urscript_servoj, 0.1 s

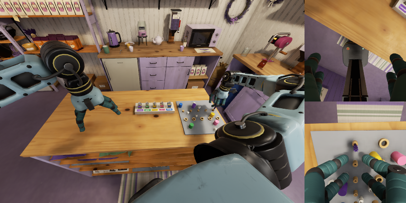R joints 46 98 -77 69 -72 65 -2, 280 -678 96, 0 1 -100, -86 51 1, 21, tips 19 -19 132, 19 19 131, -19 19 132, -19 -19 132. L joints 104 18 -86 96 -76 97 -11, 409 8 313, 0 0 -100, 0 -100 0, 112, tips 19 66 131, 19 -66 131, -19 -66 131, -19 66 131. Torso joints 833. Head -33 47. Camera 111 -38 636, 57 -37 -73, -54 -84 0
servoj([0.8107, 1.7139, -1.3434, 1.1981, -1.2518, 1.1370, -0.0428]) # right
rq_move(206) # right
set_thumb([0.019, -0.019, 0.132]) # right
set_index([0.019, 0.019, 0.131]) # right
set_middle([-0.019, 0.019, 0.132]) # right
set_ring([-0.019, -0.019, 0.132]) # right
servoj([1.8117, 0.3133, -1.5011, 1.6767, -1.3262, 1.6910, -0.1847]) # left
rq_move(0) # left
set_thumb([0.019, 0.066, 0.131]) # left
set_index([0.019, -0.066, 0.131]) # left
set_middle([-0.019, -0.066, 0.131]) # left
set_ring([-0.019, 0.066, 0.131]) # left
set_torso([0.833])
set_head([-0.5748, 0.8213])

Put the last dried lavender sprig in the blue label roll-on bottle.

servoj([0.8039, 1.7091, -1.3551, 1.1725, -1.2417, 1.1244, -0.0659]) # right
set_thumb([0.019, -0.019, 0.131]) # right
